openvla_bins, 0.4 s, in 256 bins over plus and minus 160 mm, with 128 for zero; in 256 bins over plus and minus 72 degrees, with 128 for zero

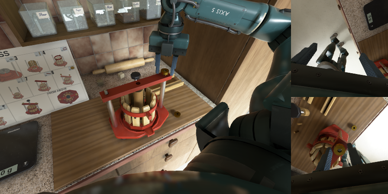R 68 -93 471, -1 70 71, 97 16 -15, 40. L -377 156 78, 0 71 70, 20 -69 70, 110. Base. Head -38 45. Camera 1410, 0 -71 -70

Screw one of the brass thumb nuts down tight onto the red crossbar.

128 128 128 129 70 69 92 128 128 128 128 128 128 255 128 128 128 128 128
